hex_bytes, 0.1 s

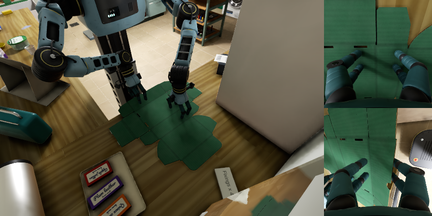R -157 623 604, 28 89 -35, -55 45 71, 47, tips 19 -30 131, 19 33 131, -19 33 131, -19 -30 131. L 44 639 531, 0 100 1, 61 1 -79, 70, tips 19 43 131, 19 -43 131, -19 -43 131, -19 43 131. Base. Camera 656, -5 76 65, 100 6 0

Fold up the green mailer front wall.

7FE75F7CC80B8037FDB618008008008007F08058007F48038008008008008008008008008005D7800800800800800800800800800800800800800800800
